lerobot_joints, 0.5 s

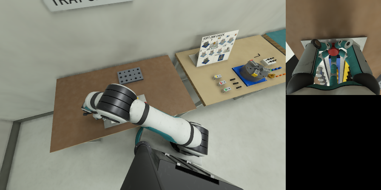R joints -89 53 90 0 37 113, 70 585 47, 0 0 -100, 92 -40 0, 26, tips 0 -20 146, 20 -7 146, 14 16 146, -12 18 146, -20 -6 145. Torso joints 803. Base. Head 18 66. Camera -3 210 875, 39 12 -91, 30 -95 0
{"j1.pos": -89.0, "j2.pos": 53.3, "j3.pos": 89.5, "j4.pos": 0.0, "j5.pos": 37.0, "j6.pos": 112.7, "grip.pos": 17, "thumb_x.pos": 0.0, "thumb_y.pos": -20.4, "thumb_z.pos": 145.6, "index_x.pos": 19.7, "index_y.pos": -7.4, "index_z.pos": 145.6, "middle_x.pos": 13.9, "middle_y.pos": 16.5, "middle_z.pos": 146.1, "ring_x.pos": -11.6, "ring_y.pos": 18.1, "ring_z.pos": 145.8, "little_x.pos": -20.0, "little_y.pos": -5.7, "little_z.pos": 145.2, "t1.pos": 802.6, "forward.pos": 0.0, "left.pos": 0.0, "turn_left.pos": 0.0, "pan.pos": 17.6, "tilt.pos": 65.7}

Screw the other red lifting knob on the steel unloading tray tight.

{"j1.pos": -89.0, "j2.pos": 53.1, "j3.pos": 90.0, "j4.pos": 0.1, "j5.pos": 36.5, "j6.pos": 120.2, "grip.pos": 7, "thumb_x.pos": 0.0, "thumb_y.pos": -0.2, "thumb_z.pos": 133.5, "index_x.pos": -8.0, "index_y.pos": 6.1, "index_z.pos": 125.4, "middle_x.pos": -8.5, "middle_y.pos": -6.9, "middle_z.pos": 124.9, "ring_x.pos": 3.3, "ring_y.pos": -7.6, "ring_z.pos": 126.5, "little_x.pos": 7.6, "little_y.pos": -0.9, "little_z.pos": 127.8, "t1.pos": 802.8, "forward.pos": -0.1, "left.pos": 0.0, "turn_left.pos": 0.0, "pan.pos": 17.5, "tilt.pos": 65.7}
